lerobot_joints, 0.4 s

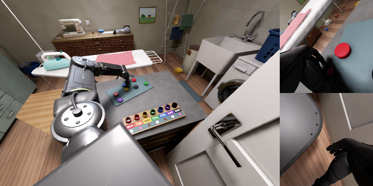R joints 1 15 -109 22 -35 -18 141, 42 -261 355, -49 -8 -87, 87 -2 -49, 81, tips 13 -10 103, 18 89 104, 3 90 105, -11 90 102, -24 88 86. L joints 82 79 -115 72 59 -34 66, 474 638 802, 0 0 -100, -69 -72 0, 16, tips 14 -19 91, 14 -60 92, 5 -36 63, -8 -33 56, -18 -33 50. Torso joints 692. Base. Head 48 47. Camera 105 61 1362, 46 51 -73, 74 -67 0
{"right_j1.pos": 0.8, "right_j2.pos": 14.7, "right_j3.pos": -109.2, "right_j4.pos": 22.2, "right_j5.pos": -34.6, "right_j6.pos": -18.0, "right_j7.pos": 141.1, "right_grip.pos": 100, "right_thumb_x.pos": 12.5, "right_thumb_y.pos": -10.4, "right_thumb_z.pos": 103.3, "right_index_x.pos": 17.7, "right_index_y.pos": 89.0, "right_index_z.pos": 104.3, "right_middle_x.pos": 3.3, "right_middle_y.pos": 89.7, "right_middle_z.pos": 105.3, "right_ring_x.pos": -10.5, "right_ring_y.pos": 90.0, "right_ring_z.pos": 102.2, "right_little_x.pos": -23.7, "right_little_y.pos": 87.9, "right_little_z.pos": 85.7, "left_j1.pos": 81.8, "left_j2.pos": 78.7, "left_j3.pos": -114.8, "left_j4.pos": 71.6, "left_j5.pos": 59.4, "left_j6.pos": -33.9, "left_j7.pos": 66.0, "left_grip.pos": 20, "left_thumb_x.pos": 13.7, "left_thumb_y.pos": -18.9, "left_thumb_z.pos": 90.6, "left_index_x.pos": 14.1, "left_index_y.pos": -59.6, "left_index_z.pos": 91.8, "left_middle_x.pos": 5.3, "left_middle_y.pos": -36.1, "left_middle_z.pos": 62.6, "left_ring_x.pos": -8.3, "left_ring_y.pos": -33.5, "left_ring_z.pos": 55.6, "left_little_x.pos": -18.0, "left_little_y.pos": -33.0, "left_little_z.pos": 49.8, "t1.pos": 692.0, "forward.pos": 0.0, "left.pos": 0.0, "turn_left.pos": 0.0, "pan.pos": 48.1, "tilt.pos": 46.8}

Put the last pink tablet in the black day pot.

{"right_j1.pos": 0.8, "right_j2.pos": 14.7, "right_j3.pos": -109.2, "right_j4.pos": 22.2, "right_j5.pos": -34.6, "right_j6.pos": -18.0, "right_j7.pos": 141.2, "right_grip.pos": 100, "right_thumb_x.pos": 12.5, "right_thumb_y.pos": -10.3, "right_thumb_z.pos": 103.3, "right_index_x.pos": 17.8, "right_index_y.pos": 89.0, "right_index_z.pos": 104.3, "right_middle_x.pos": 3.3, "right_middle_y.pos": 89.6, "right_middle_z.pos": 105.3, "right_ring_x.pos": -10.6, "right_ring_y.pos": 89.9, "right_ring_z.pos": 102.2, "right_little_x.pos": -23.7, "right_little_y.pos": 87.8, "right_little_z.pos": 85.8, "left_j1.pos": 79.6, "left_j2.pos": 77.1, "left_j3.pos": -115.2, "left_j4.pos": 69.5, "left_j5.pos": 59.2, "left_j6.pos": -31.6, "left_j7.pos": 67.6, "left_grip.pos": 17, "left_thumb_x.pos": 13.7, "left_thumb_y.pos": -21.9, "left_thumb_z.pos": 90.6, "left_index_x.pos": 14.1, "left_index_y.pos": -56.6, "left_index_z.pos": 91.8, "left_middle_x.pos": 5.3, "left_middle_y.pos": -36.0, "left_middle_z.pos": 62.6, "left_ring_x.pos": -8.3, "left_ring_y.pos": -33.4, "left_ring_z.pos": 55.6, "left_little_x.pos": -17.8, "left_little_y.pos": -32.7, "left_little_z.pos": 49.2, "t1.pos": 692.0, "forward.pos": -0.1, "left.pos": 0.0, "turn_left.pos": 0.0, "pan.pos": 48.1, "tilt.pos": 46.8}
